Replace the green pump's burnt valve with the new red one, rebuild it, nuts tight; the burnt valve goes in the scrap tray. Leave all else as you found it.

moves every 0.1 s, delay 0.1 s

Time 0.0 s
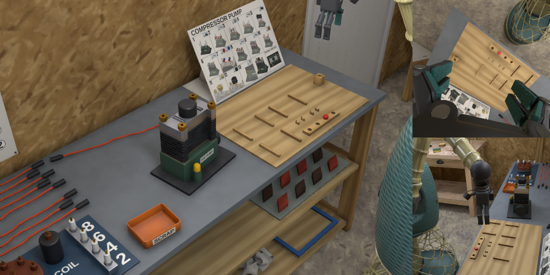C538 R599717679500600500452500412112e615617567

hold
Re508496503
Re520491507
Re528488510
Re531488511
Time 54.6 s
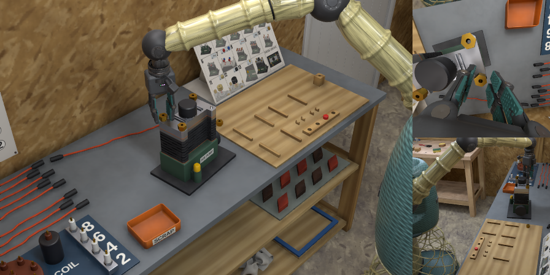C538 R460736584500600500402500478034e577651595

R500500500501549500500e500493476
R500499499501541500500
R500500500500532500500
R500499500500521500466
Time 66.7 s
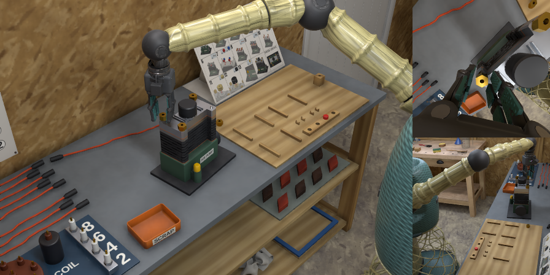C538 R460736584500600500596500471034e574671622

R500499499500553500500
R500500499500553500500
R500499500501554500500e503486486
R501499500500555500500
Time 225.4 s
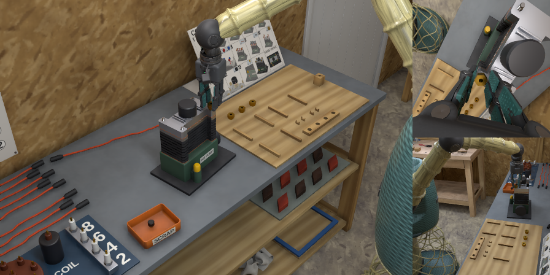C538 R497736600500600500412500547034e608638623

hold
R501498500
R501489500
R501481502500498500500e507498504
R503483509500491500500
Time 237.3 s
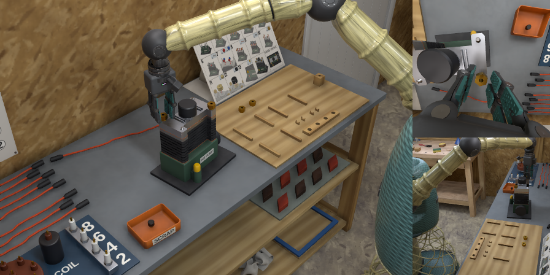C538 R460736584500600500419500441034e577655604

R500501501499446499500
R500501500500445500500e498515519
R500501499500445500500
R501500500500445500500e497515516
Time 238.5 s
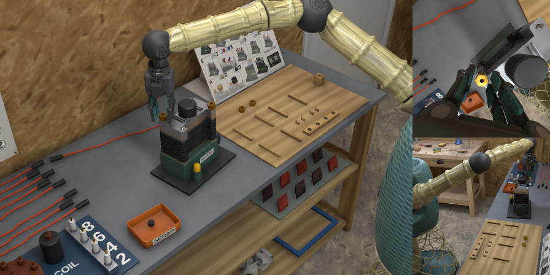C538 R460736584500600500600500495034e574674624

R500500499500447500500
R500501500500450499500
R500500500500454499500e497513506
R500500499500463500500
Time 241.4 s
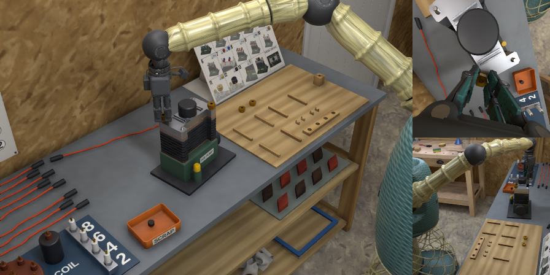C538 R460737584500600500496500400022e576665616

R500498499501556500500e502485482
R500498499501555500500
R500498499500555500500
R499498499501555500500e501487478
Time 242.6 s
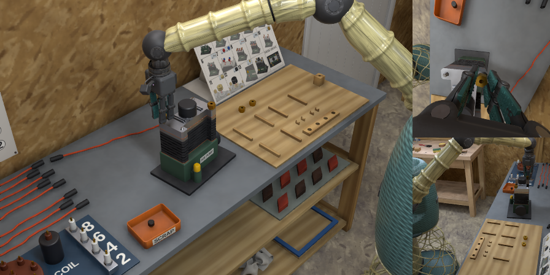C538 R460737584500600500442500581022e577649587

R499497499500520501512
R499497499500510501500
hold
hold
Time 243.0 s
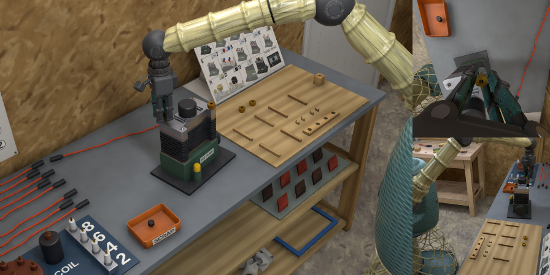C538 R460737584500600500465500594022e576648582

hold
hold
hold
hold
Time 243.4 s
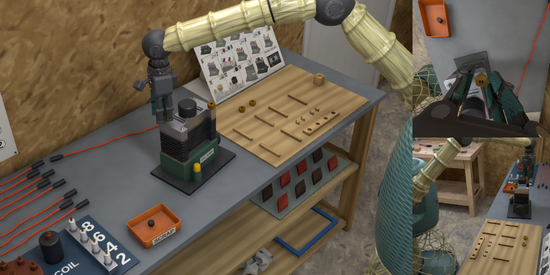C538 R460736584500600500465500594034e577648582

hold
R501500500501485500500
R501500500501468500500e501503517
R500500500500456499500
R500500501499448499500
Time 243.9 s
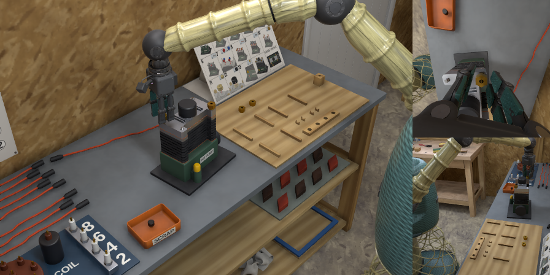C538 R460736584500600501444499583034e577648585

R500500500499444500500e500508529
R500500500500443500500
R500500500500443500500e500512527
R500501499500443500500
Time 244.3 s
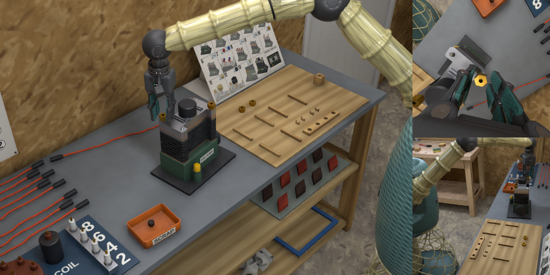C538 R460736584500600500401500514034e577652597

R500500500500444500500e499513525
R501500500500444499500
R500500500500444499500
R500500499500445500500e498515520
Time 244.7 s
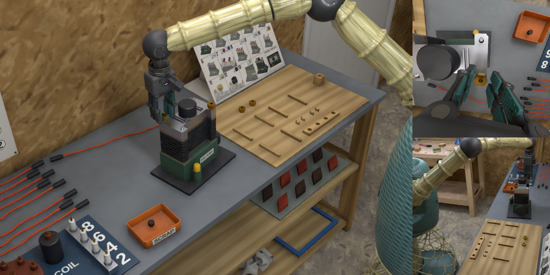C538 R460736584500600500425500434034e577657608

R500500500500446500500
R500500501499447500500
R500500499499447499500e497516516
R500500499500446499500
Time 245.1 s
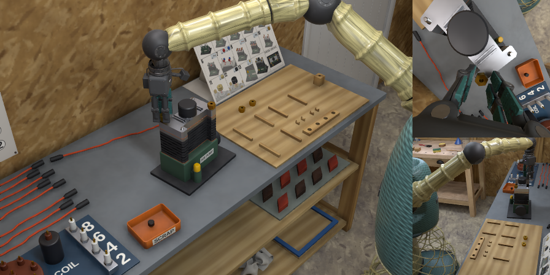C538 R460736584500600500499500400034e576664615

R500501500500446500500e497515514
R500500500500446500500
R501500500500447500500e497515512
R500500499500447500500
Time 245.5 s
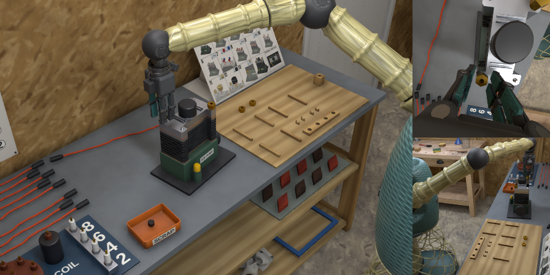C538 R460736584500600500573500431034e575670621

R500501499500448500500e497514509
R500500500500449500500
R501500500500450499500e497514508
R500499499500452500500
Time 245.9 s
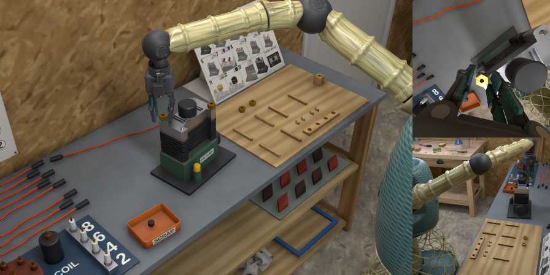C538 R460736584500600500600500504034e574676626

R500500499500457500500
R500500500500467500500e498508504
R500500500500478500466
R500500500500489500500
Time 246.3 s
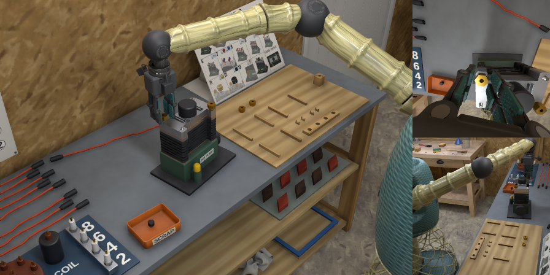C538 R460736584500600500578500563034e573680628

hold
hold
R500500500
hold
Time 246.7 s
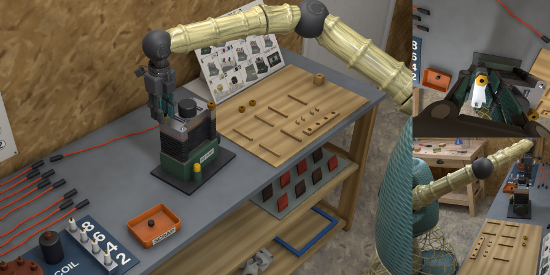C538 R460736584500600500572500570023e573681628

R500501500500504500500
R500501500500518500500
R500501500500533500500e501495497
R499501499500543500500
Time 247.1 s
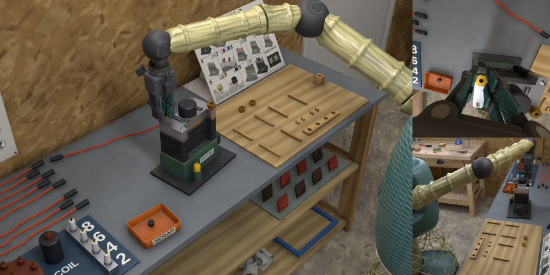C538 R460736584500600500579500561022e573680628

R499500499500549500500e502489493
R499500499500552501500
R500500500501552500500e503487492
R499500500501552500500
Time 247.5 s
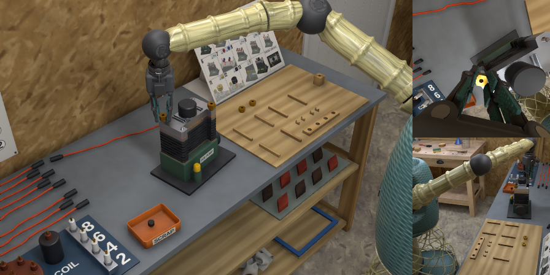C538 R460736584500600499600500494022e574675625

R499500499500552500500e502487490
R499500499500552500500
R499500499501553500500e503486488
R499500499501554500500
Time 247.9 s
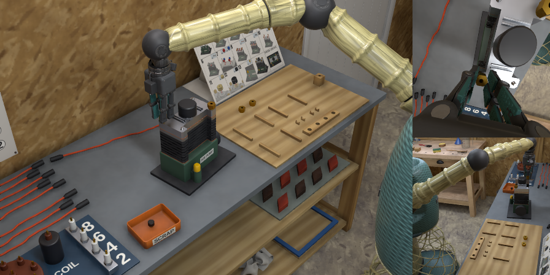C538 R460736584500600499565499424022e575670621

R499500499501554500500e503486486
R499500499501554501500
R499500499501554501500
R499500499501554500500e502487483
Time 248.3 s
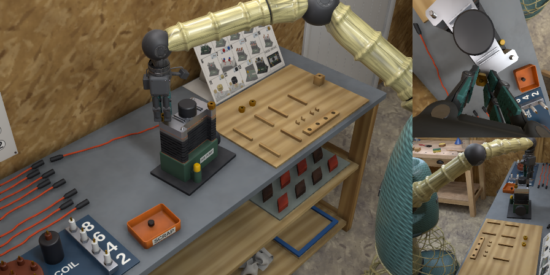C538 R460736584500600500489500401022e576664615

R499500499500554500500
R499500499500555500500
R499499499501556501500e502485478
R499499499501556500500
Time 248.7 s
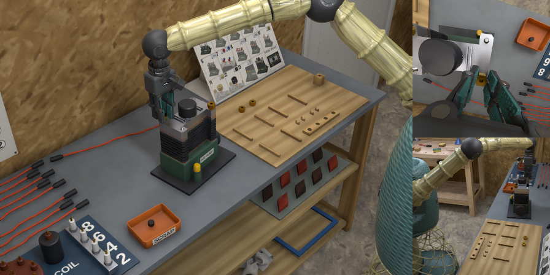C538 R460737584500600499419500441022e576657607

R499499499500557500500
R499499499501557500500e501488474
R499499499501557500500
R499499499501555500500
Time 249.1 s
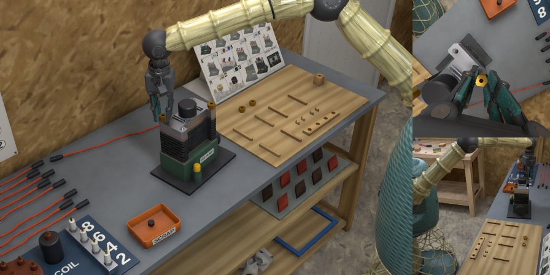C538 R460737584500600499403500524022e577652597

R499499499501550500500e499492474
R499499499501544500500
R499499499501534501500
R499498499501523501512
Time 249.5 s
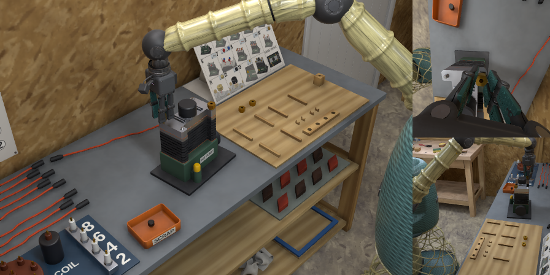C538 R460737584500600499446501584022e577649586

R499498499500511500500
hold
hold
hold
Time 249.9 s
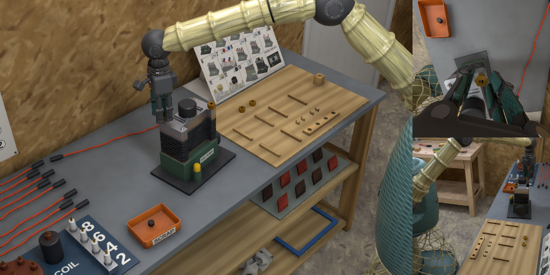C538 R460736584500600499466501594034e576648582

hold
hold
R500500500500485500500e501502510
R500500500500469500500
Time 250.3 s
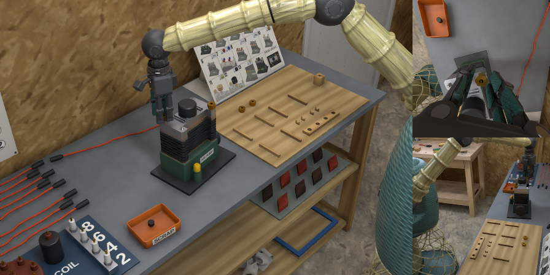C538 R460736584500600500465500594034e576648582

R500501501500457500500
R500500500500449500500e502507527
R500500499500445500500
R500500501500445500500
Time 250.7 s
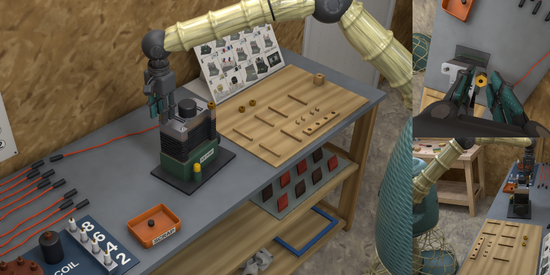C538 R460736584500600500417500556034e577650592

R501500500500445500500e500511527
R501500499500444500500
R500500501499444500500
R500500500500445499500e497515523
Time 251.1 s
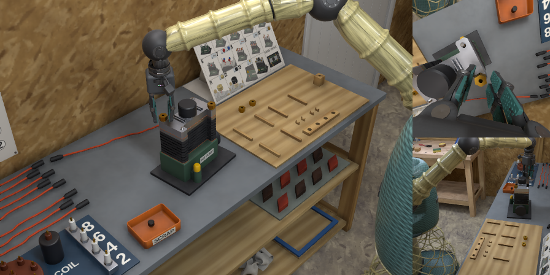C538 R460736584499600500403500475034e577654603

R500500499500445499500
R500501500500444500500
R500501500500444500500e498516519
R500500499500445500500
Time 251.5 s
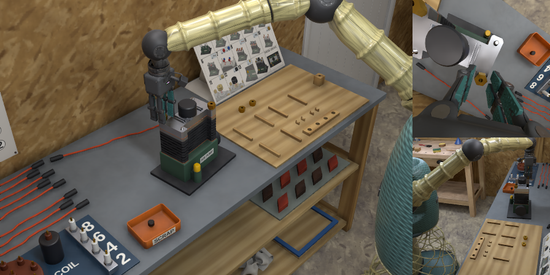C538 R460736584500600500455500411034e576660612

R500500500500446499500
R500499500500447499500e497515514
R500500499500447500500
R500501500499447500500e498515513
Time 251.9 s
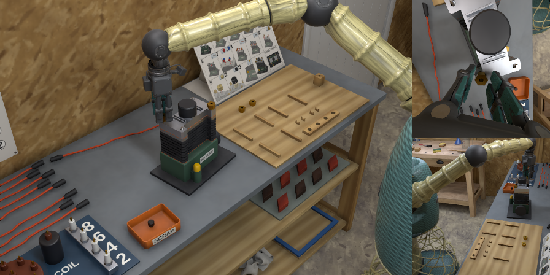C538 R460736584500600500536500407034e575667619

R501501500500447499500
R500500500500447500500e497514510
R500500499500447500500
R500500500500448500500e497515510
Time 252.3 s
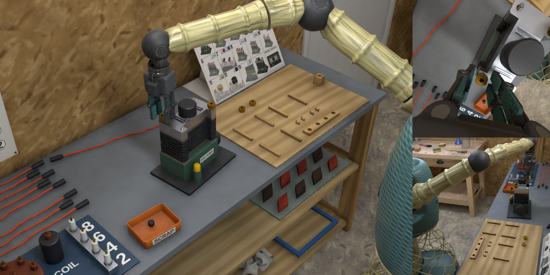C538 R460736584500600500592500462034e574673624

R500500499500447500500
R500500499500447500500e497514508
R501500500500450499500
R500500501500453499500
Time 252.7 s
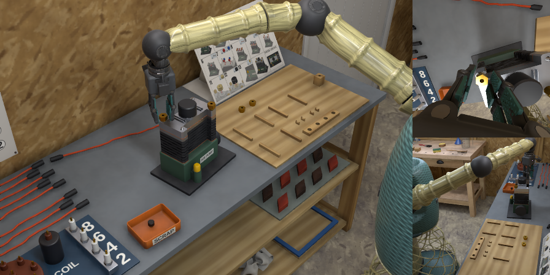C538 R460736584500600500591500541034e573679627

R500500500500461500500e498509505
R500500499500470500500
R500500500500481500466
hold
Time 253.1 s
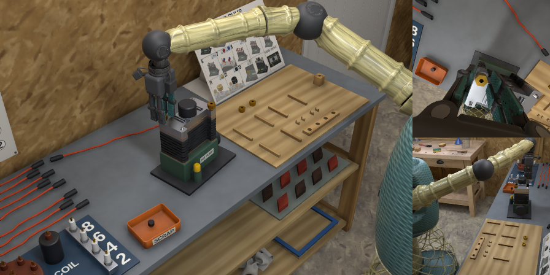C538 R460736584500600500553500585034e572683629

R500500499500499500500
hold
R500500499500508500500
R500500499500522500500e501497499
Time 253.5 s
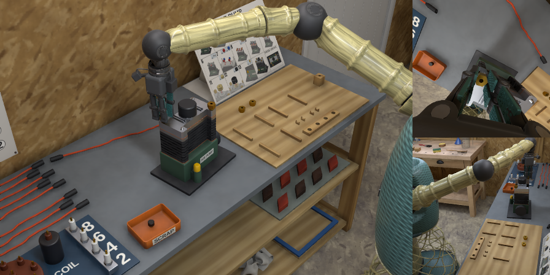C538 R460736584500600500547500588022e572683629

R500500499500536500500
R500500499500546500500e502491495
R500500499500551500500
R500500499500553501500e503486493
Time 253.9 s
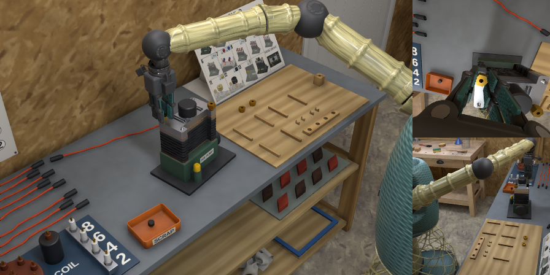C538 R460736584500600500583500555022e572681628

R500500499501553501500
R499500499501553500500e502488491
R499500499500553500500
R499499499500553500500e502488491
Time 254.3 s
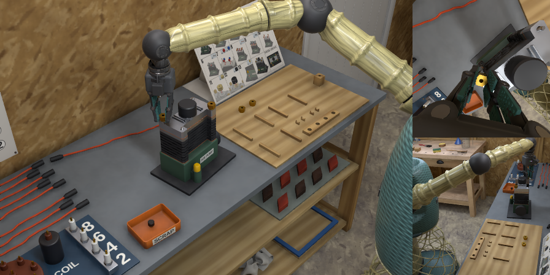C538 R460736584500600500598500478022e574675625

R499499499500553500500
R499499499500553500500e503486489
R499499499501553500500
R499499499501553500500e502486486
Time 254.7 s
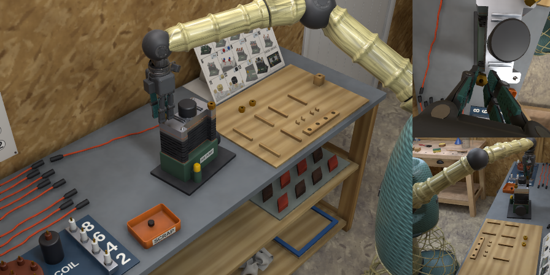C538 R460736584500600499551499414022e575669620

R499499499501553500500
R499499499501554501500
R499499499501555501500e503485483
R499499499501555500500
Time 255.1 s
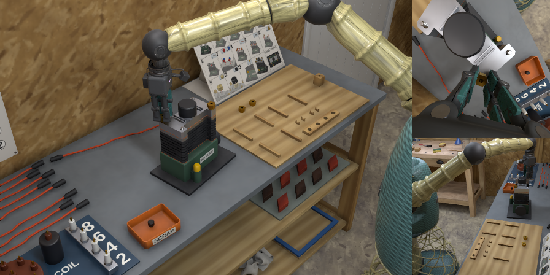C538 R460737584500600499472499404022e576662614

R499499499500555500500e501486481
R499499499501556500500
R499499499501556500500e501486477
R499499499501556500500
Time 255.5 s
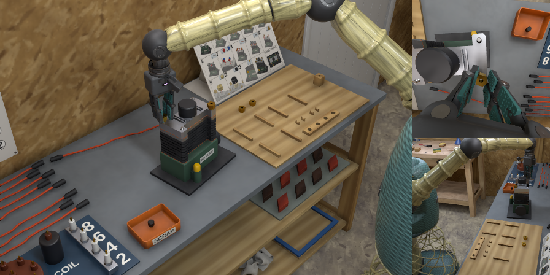C538 R460737584500600499410500457022e576656606

R499498499501556500500e501488475
R499498499501555500500
R499498499501555500500
R499498499501551500500e500492475
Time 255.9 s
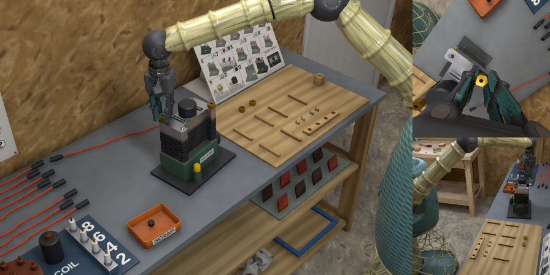C538 R460737584500600499408500540022e577651595

R499498499501545501500
R499498499501535501500
R499498499501526500512
R499498499500514500500
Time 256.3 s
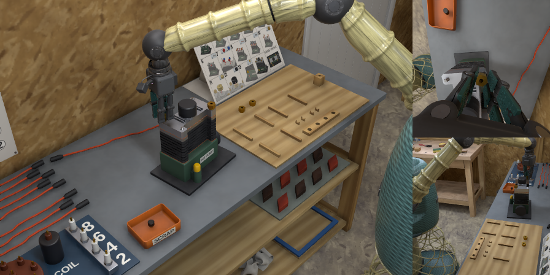C538 R460737584500600500454500589022e577648585

R499498499500504501500
hold
hold
hold
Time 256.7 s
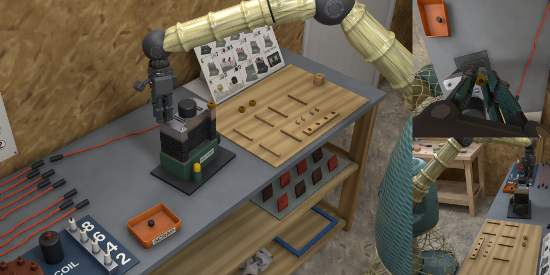C538 R460737584500600500466500594022e576648583

hold
hold
hold
R500500500500485500500e501502510
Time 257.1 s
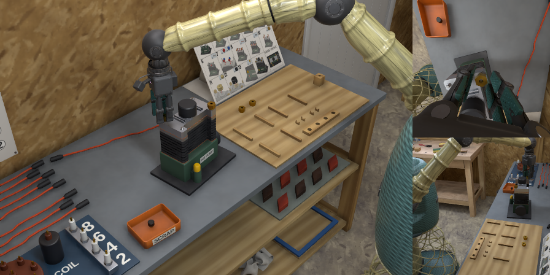C538 R460737584500600500465500594034e576648583

R500500500500468500500
R500500501500455500500e501506524
R501500500500446500500
R501500500500442500500e500510528
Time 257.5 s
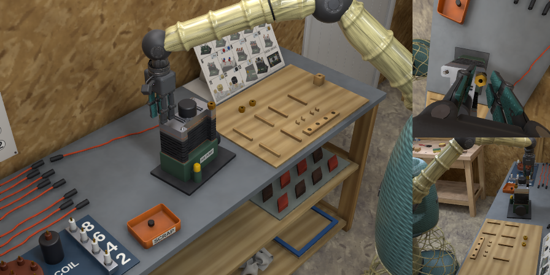C538 R460736584500600500422500563034e577649590

R500500500500442500500
R500500500500444499500e499513526
R500500500500444499500
R500500500500444500500e498514524
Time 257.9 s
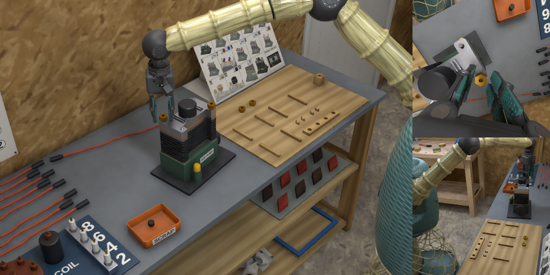C538 R460736584500600500402500480034e577654601

R500500499500445500500
R500500500500445500500
R500500499500445499500e498515519
R500501500500446499500
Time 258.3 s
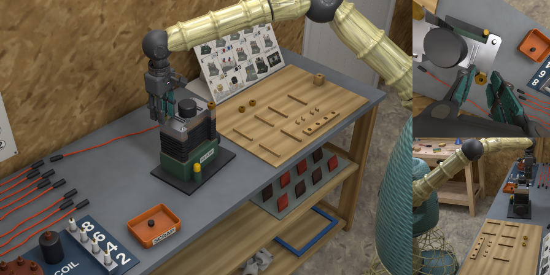C538 R460736584500600500450500413034e576659610

R500501501499447500500
R500500500499447500500e498516516
R501499499500447500500
R500501500500447500500e497515513
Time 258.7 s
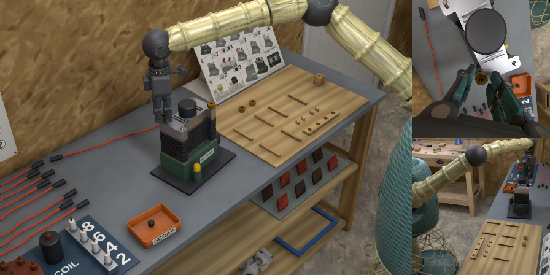C538 R460736584500600500529500404034e575666618

R500500500500447500500
R500500500500447499500e497516511
R500500499500447500500
R500501499500448500500e497514509
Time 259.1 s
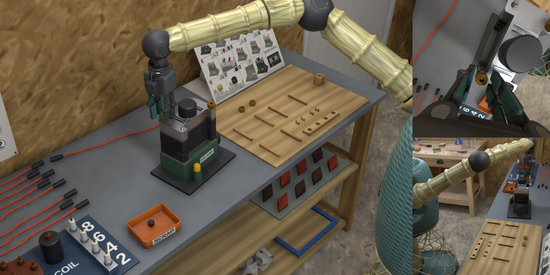C538 R460736584500600500589500455034e574673623

R501500500500448500500
R500500500500447500500e497513508
R500500499500449500500
R500501500500453500500e497512506
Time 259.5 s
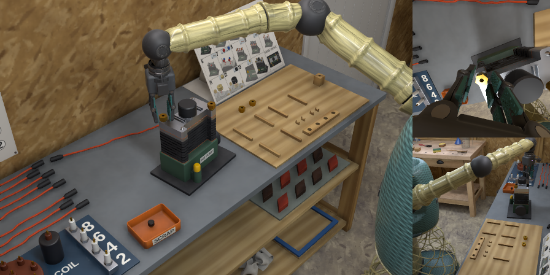C538 R460736584500600500594500533034e573678627

R500499500500463500500
R500500500500474500500
R500500499500484500500
R501500499500492500466
